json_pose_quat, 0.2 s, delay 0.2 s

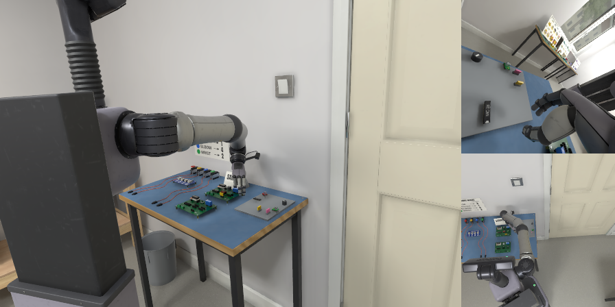R 493 -243 62, -8 0 -100, -97 -24 8, 28, tips 12 19 104, 20 59 105, 5 60 105, -9 34 55. Base. Camera -525 -531 495, 92 29 -25, 28 -96 -7
{"arm": {"position": [0.493, -0.243, 0.062], "rotation": [0.025, 0.787, -0.616, -0.033], "gripper": 0.028, "thumb": [0.012, 0.019, 0.104], "index": [0.020, 0.059, 0.105], "middle": [0.005, 0.060, 0.105], "ring": [-0.009, 0.034, 0.055]}, "base": [0.000, 0.000, 0.000]}

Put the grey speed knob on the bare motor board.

{"arm": {"position": [0.501, -0.364, 0.062], "rotation": [0.007, 0.922, -0.388, -0.006], "thumb": [0.012, 0.020, 0.104]}}
